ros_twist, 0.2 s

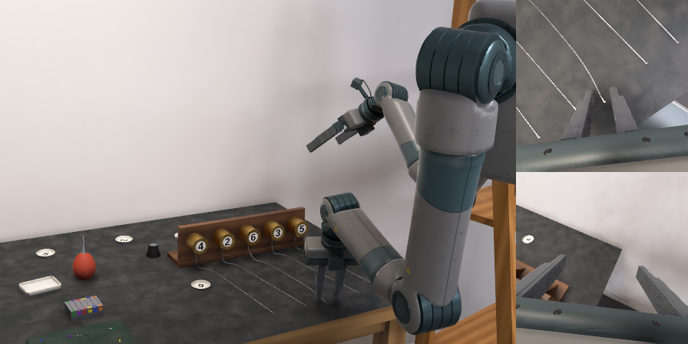R 734 -444 1073, 77 -4 -64, -5 -100 0, 128. L 462 -66 819, 23 -26 -94, -74 -67 0, 29. Camera -353 1260 1572, 59 -76 -28, -78 -62 4

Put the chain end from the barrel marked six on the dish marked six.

right_twist: {linear: {x: 0.000, y: 0.000, z: 0.000}, angular: {x: 0.00, y: 0.00, z: 0.00}}
right_gripper: {position: 0.128}
left_twist: {linear: {x: 0.001, y: -0.001, z: -0.020}, angular: {x: 0.00, y: 0.00, z: 0.00}}
left_gripper: {position: 0.029}
